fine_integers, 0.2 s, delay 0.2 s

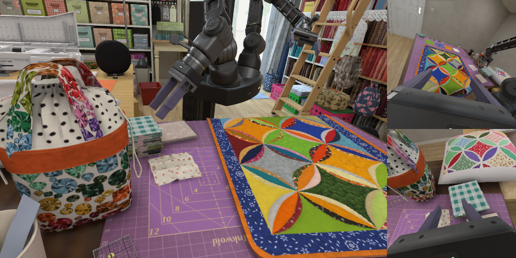R 135 -694 146, -34 -56 -76, -85 52 0, 60. L 353 48 281, 27 -89 -36, -91 -36 21, 110. Camera 529 -1100 375, -49 74 -46, 82 57 5
13548,-69404,14599,12089,-21672,4543,6028,35252,4823,28128,18176,-10518,10581,11000

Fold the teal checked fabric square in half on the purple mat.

7493,-67469,15520,12040,-21840,4415,6028,35216,4853,28137,18175,-10510,10596,11000
